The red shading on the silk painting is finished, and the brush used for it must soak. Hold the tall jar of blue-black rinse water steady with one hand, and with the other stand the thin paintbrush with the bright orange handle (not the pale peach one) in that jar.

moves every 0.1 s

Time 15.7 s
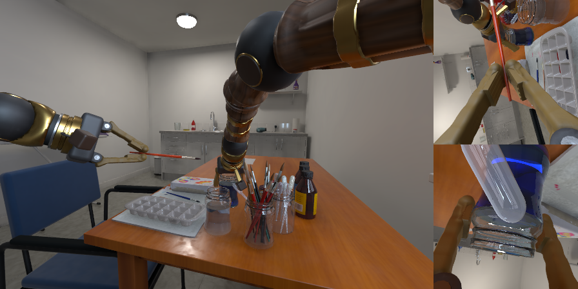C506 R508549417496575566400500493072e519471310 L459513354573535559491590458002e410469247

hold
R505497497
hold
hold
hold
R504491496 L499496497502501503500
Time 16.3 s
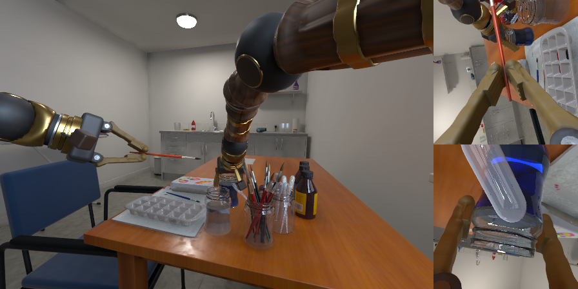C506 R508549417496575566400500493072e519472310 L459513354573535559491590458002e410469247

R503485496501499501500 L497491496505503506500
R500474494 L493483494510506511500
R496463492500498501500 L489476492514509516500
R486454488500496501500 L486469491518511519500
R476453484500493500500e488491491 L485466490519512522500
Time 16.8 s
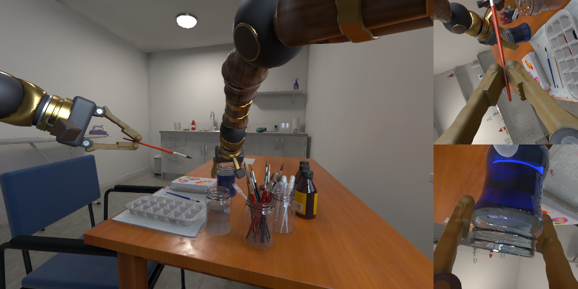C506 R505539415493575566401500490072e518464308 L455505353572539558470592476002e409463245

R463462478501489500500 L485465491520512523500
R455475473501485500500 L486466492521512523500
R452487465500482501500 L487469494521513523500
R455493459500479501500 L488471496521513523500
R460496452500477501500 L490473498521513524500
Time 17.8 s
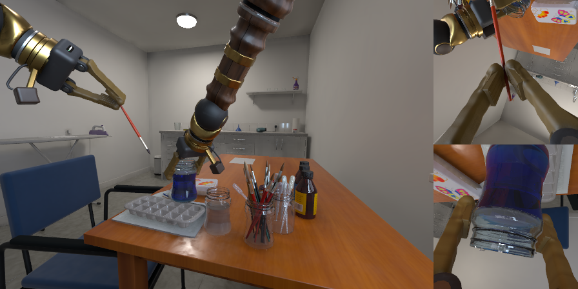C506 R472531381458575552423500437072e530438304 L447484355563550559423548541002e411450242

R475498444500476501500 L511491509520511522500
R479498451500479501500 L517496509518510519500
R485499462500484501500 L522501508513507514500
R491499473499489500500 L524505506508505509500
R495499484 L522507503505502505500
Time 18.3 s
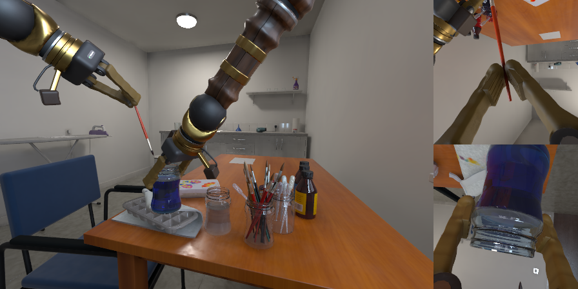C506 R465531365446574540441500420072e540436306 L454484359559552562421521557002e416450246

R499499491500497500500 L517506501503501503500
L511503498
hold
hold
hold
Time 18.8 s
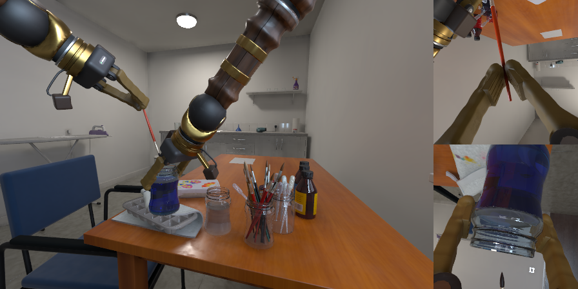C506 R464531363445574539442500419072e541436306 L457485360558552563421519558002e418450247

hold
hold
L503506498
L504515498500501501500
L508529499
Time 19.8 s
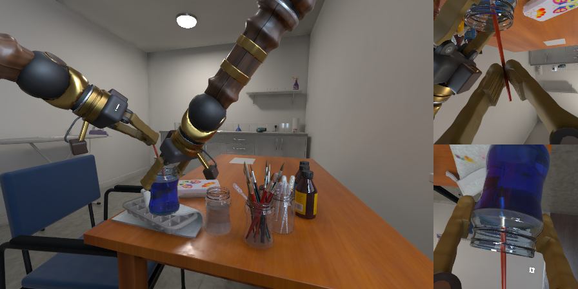C506 R464531364445574539442500419072e541436306 L462507362559552562421518559002e418461251

L510533498
L507523498
L504512497
hold
hold
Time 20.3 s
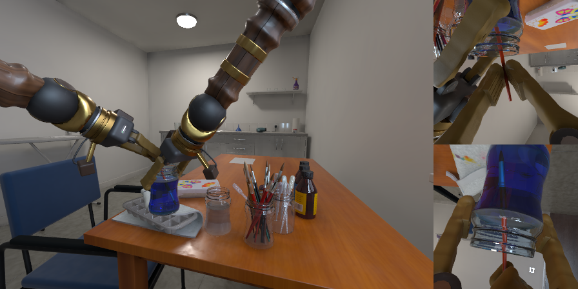C506 R464531363445574539442500419072e541436306 L464516363558552562421518559002e419467253

hold
hold
L501499496500500500510
L501498496500500500509
hold
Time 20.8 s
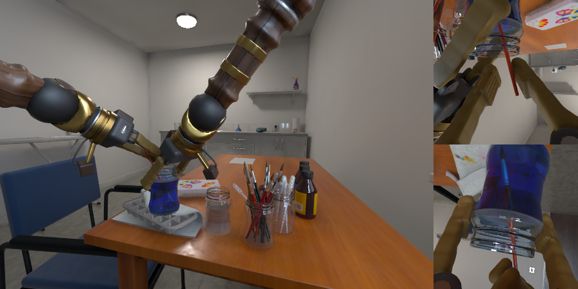C506 R464531364445574539442500419072e541436306 L464516363559552562421518559015e419467253

hold
L500497495
L496494491
L489489484500499501504
L481482476
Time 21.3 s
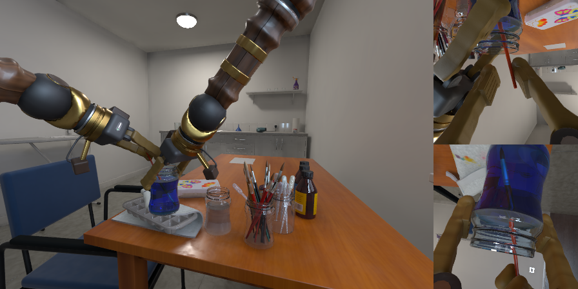C506 R464531364445574539442500419072e541436306 L462514361558552562421518559017e417465251

L472481471495499506522
L464483469488499513500
L459490471480498521532
L457495473475497526500
L456499476473497529532
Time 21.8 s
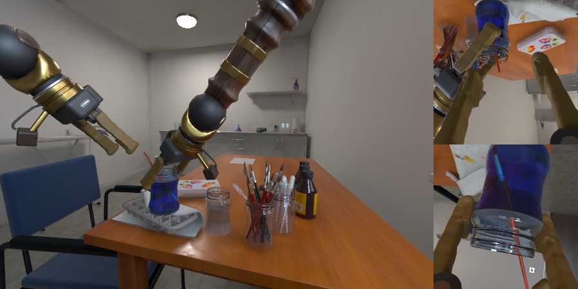C506 R464531364445574539442500419072e541437307 L447510350543575550416512553064e416449245

L456500477473496530500
L461500479475496527519
L470499481480497522500
L481498485486498515500
L491499489492499509500
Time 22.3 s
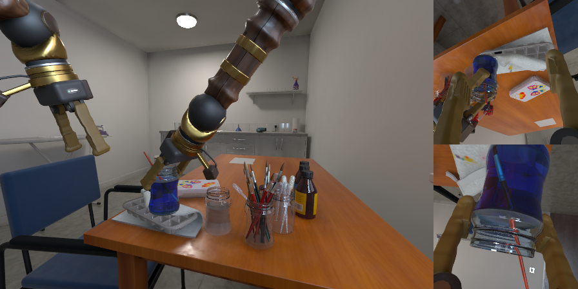C506 R464531363445574539442500419072e541436306 L433510344517595527412502548090e430445250

hold
hold
hold
hold
hold
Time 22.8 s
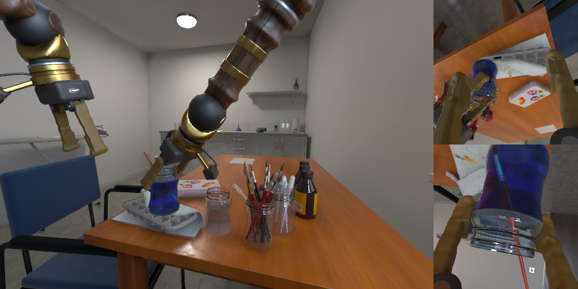C506 R464531364445574539442500419072e541436306 L433510343513596524412500548090e432446251

R505499503500502500500
R507499509500505500500
R512499519499509500500
R517499528499513500500
R522499536500517500500
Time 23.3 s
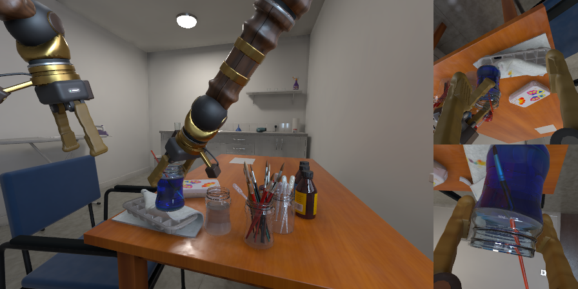C506 R467531371450575543434499425072e539437306 L433510343513596524412500548090e432446252

R525500540500519499500
R527499543500521499500
R527498544500521500500
R527497544501521500500e448534493
R529497543501521500500
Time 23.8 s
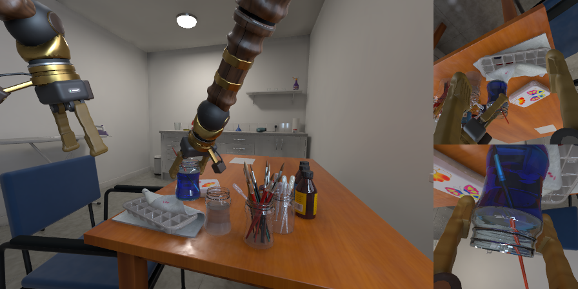C506 R476532387462575554417499444072e528440303 L433510343513596524412500548090e432446252

R529496541502521500500
R530495538502520500500
R532496535501519500500
R535496532501518500500
R538497527501517500500
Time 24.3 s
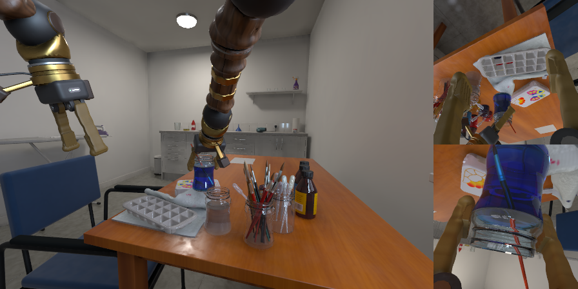C506 R488531406480575563404499470072e515451302 L433510343513596524412500548090e432446251

R541497522501516500500
R543499518501515500500
R543502515501514500500
R540509512501511500500
R535514510501509500500
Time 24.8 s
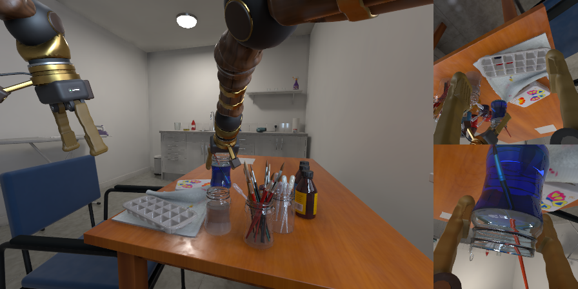C506 R503533414493575566401500489072e515459305 L433510343513596524412500548090e432446251

R527520506
R520522503
R514521500
R511516498
R509508497
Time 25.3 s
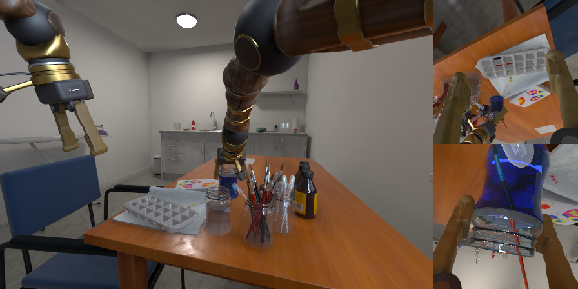C506 R508542417495575566400500492072e518466309 L433510343513596524412500548090e432446251

R506502496
hold
hold
hold
hold
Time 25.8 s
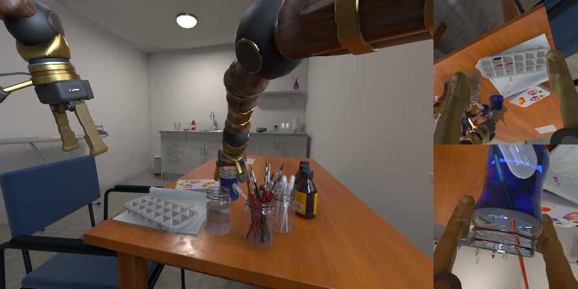C506 R509544417495575566400500492072e519467309 L432510343513596524412500548090e432446251

hold
R504495495
hold
hold
hold
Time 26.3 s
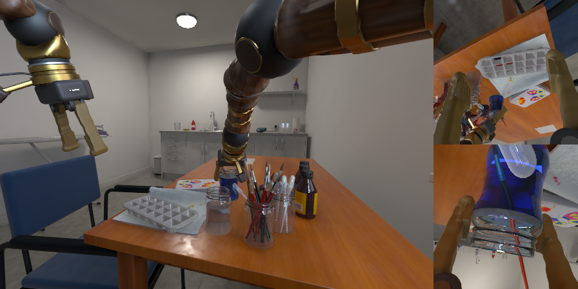C506 R509544417495575566400500492072e519467309 L433510343513596524412500548090e432446251

hold
R504499495
R504503495
R504507495
R504509496
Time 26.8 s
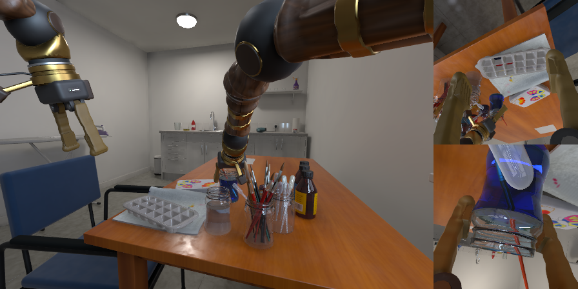C506 R508546417495575566400500492072e519468310 L433510343513596524412500548090e432446251

R505509495
R505506495
R505502495
hold
hold
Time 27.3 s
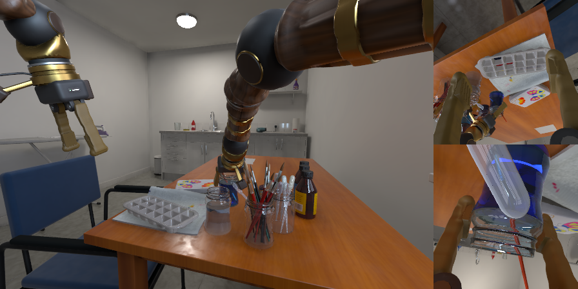C506 R508549417495574567400500492072e519471310 L433510343513596524412500548090e432446252

hold
R505500496500501500528
hold
hold
hold
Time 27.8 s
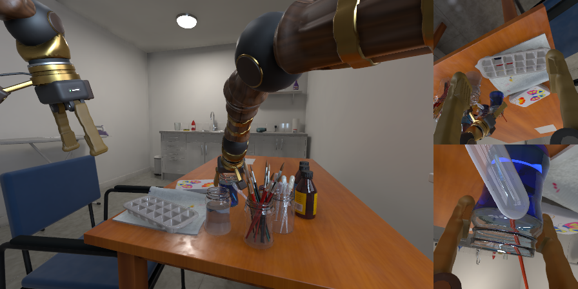C506 R508549417495574567400500493072e519472310 L432510343513596524412500548090e432446252

hold
hold
hold
hold
R504495496
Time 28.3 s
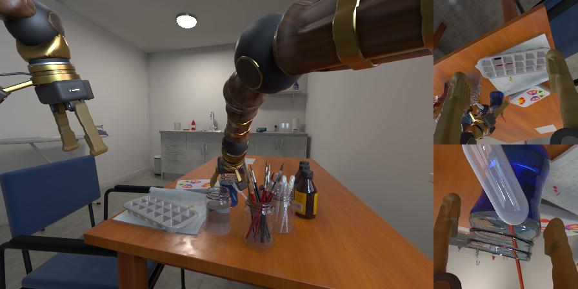C506 R508550417496575566400500493100e519472310 L433510343513596524412500548090e432446252

R503489496
R502479495
R500464495
R498450495
R497438496500500501500e496490496
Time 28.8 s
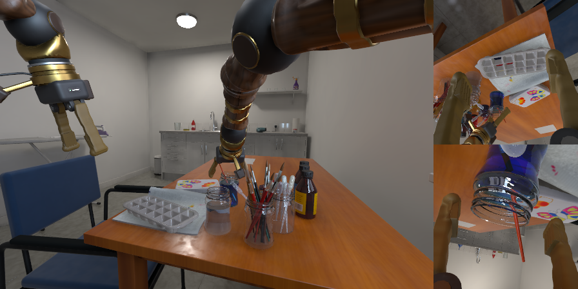C506 R507538417496575567400500493100e518466308 L432510343513596524412500548090e432446252

R496433496500502503494
R492440495498510513500
R488451492497521524490
R486465491495531534500
R484476490494537540494
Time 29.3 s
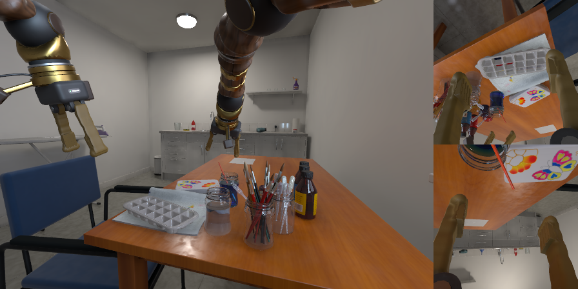C506 R502519416491576565405475517083e515456304 L432510343513596524412500548090e432446252

R484482490493539543500
R483487489492540545497
R483490490491540545500
R483493490489540545500
R483498491487540545500e502523510
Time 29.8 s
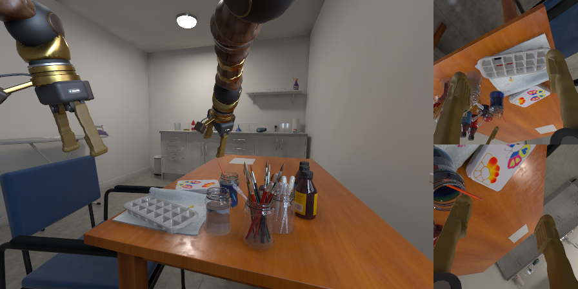C506 R494514413480575563458436564077e514453302 L433510343513596524412500548090e432446252

R483503491485539545503
R482508492483538545500
R482512492481537545509
R483516493480536545500
R483519493478535546506
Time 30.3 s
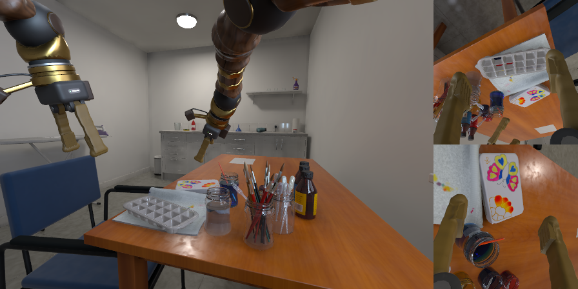C506 R486519411465574557536454581090e514455303 L433510343513596524412500548090e432446252

R482521493478534546500
R483521494478533546505e514534519
R483520494479532544500
R485518494480530541500
R489514494484524533500
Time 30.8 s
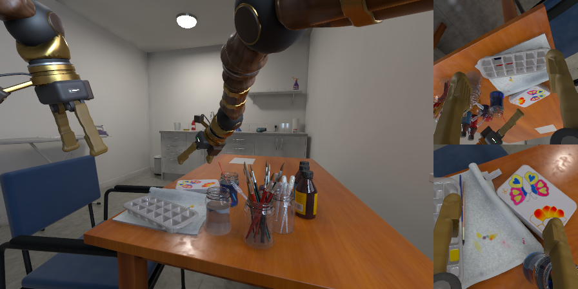C506 R478528410448565555580515558098e518460307 L432510343513596524412500548090e432446252

R494510495488517524500
R498505495494510514500
R500502495
hold
hold
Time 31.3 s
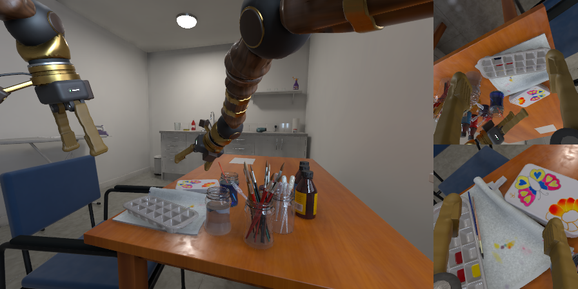C506 R476530410444560557582533546098e520461309 L433510343513596524412500548090e432446252

R503499494500500500500
hold
hold
R498500490501498499500
R492502484501496498492
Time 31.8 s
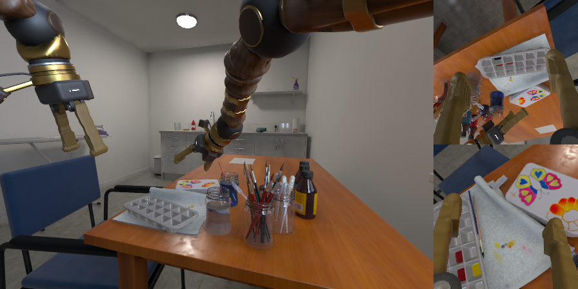C506 R476531409444561556582532547098e520461309 L433510343513596524412500548090e432446252

R481506472502493496500e485515495
R472509462503490494482e478512488
R462512451505487491500
R457514445505485490490
R454516442505484489500e479506485
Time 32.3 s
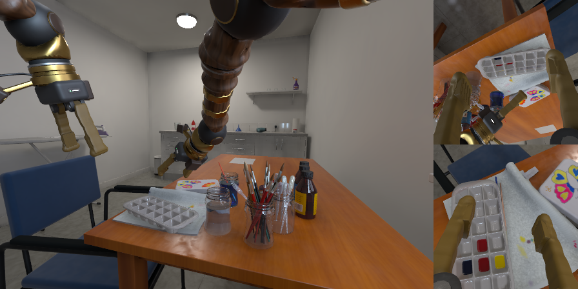C506 R462535394442564551576521561070e511458301 L433510343513596524412500548090e432446252

R453516441505484489491e487504490
R454517441505484489500e492505495
R455518441505484489495e494508498
R460523446504485490500e494517502
R466528453503487492500
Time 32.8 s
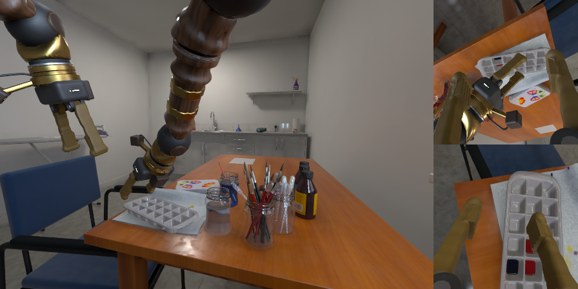C506 R443543373443570543563505577057e507454296 L433510343513596524412500548090e432446252

R476535463502491494500
R484540472502494497500
R493540481
R501535489501498500500
R507527494
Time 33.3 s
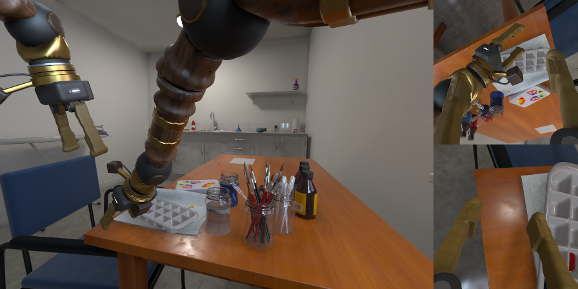C506 R436558366443572540558501582057e504465297 L433510343513596524412500548090e432446252

R511519498
R514511501
R515505504500501500500
R515501505500502501500
R515499506501503501500
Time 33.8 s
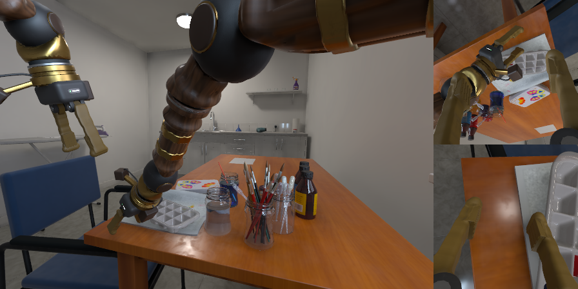C506 R438562370443572540558501582056e506471300 L433510343513596524412500548090e432446252

R515499507501503501500
R515498507501503501500
R515498507501503501500
R515498507501503501500
R515499507501503501500
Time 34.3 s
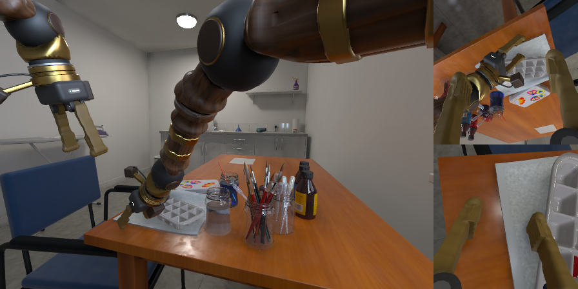C506 R441562376444571543561501579056e508473302 L433510343513596524412500548090e432446252

R514499505501503501500
R512498502
hold
hold
hold
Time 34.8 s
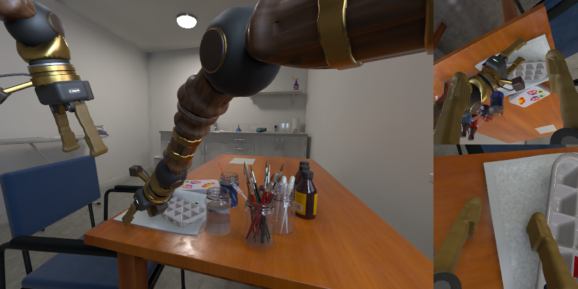C506 R443562379445571544563501578056e508474303 L433510343513596524412500548090e432446252

hold
hold
hold
R508499493
hold
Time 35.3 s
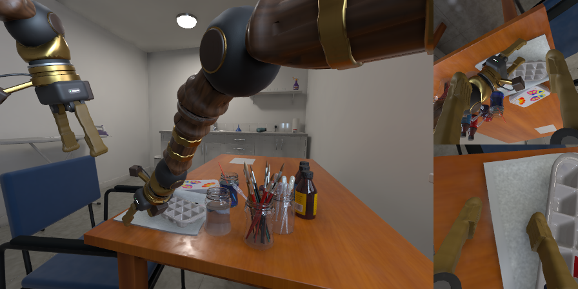C506 R443562379445571544563501578056e508474303 L433510343513596524412500548090e432446252

hold
hold
R505494489
R503488485
R504473483e493486492
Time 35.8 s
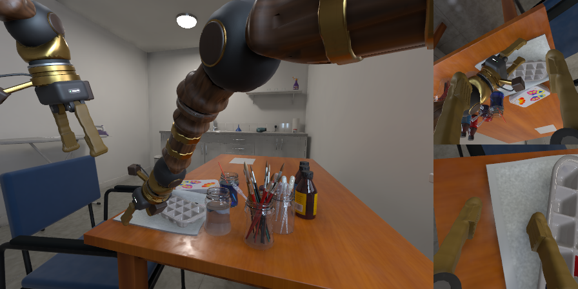C506 R442561378445571544563501578057e508473303 L433510343513596524412500548090e432446252

R509460483501501501503e495472490
R519448484
R529443486501501501508
R538441488
R544442490500501501504
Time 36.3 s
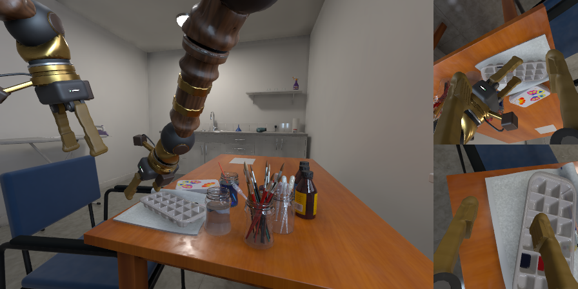C506 R449539375445570546564500577067e511452298 L433510343513596524412500548090e432446252

R545445492
R542451492
R533462493500500500500
R525474494
R515486495
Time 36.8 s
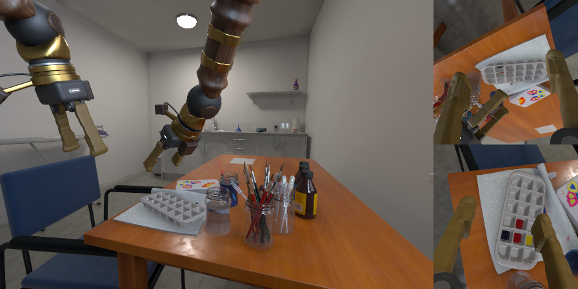C506 R462522374445570546565500576069e520434294 L433510343513596524412500548090e432446252

R509494496
hold
hold
hold
hold
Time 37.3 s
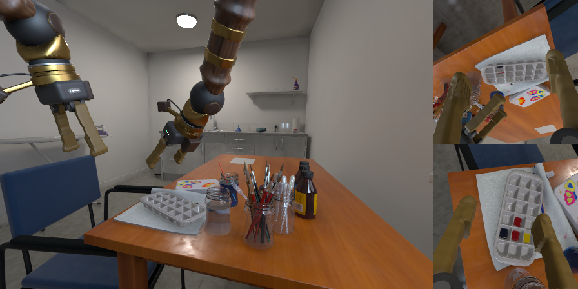C506 R463521374445570546564500576069e522432294 L433510343513596524412500548090e432446252

hold
R502501497
hold
hold
hold
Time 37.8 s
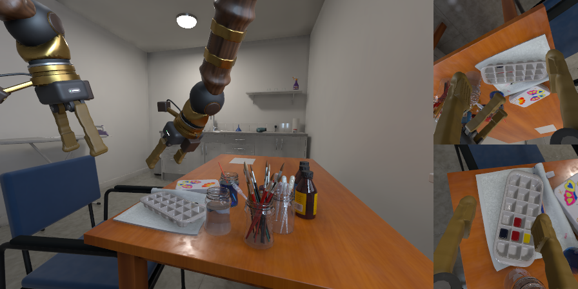C506 R463521374445570546564500576069e521432294 L433510343513596524412500548090e432446252

hold
hold
hold
hold
hold
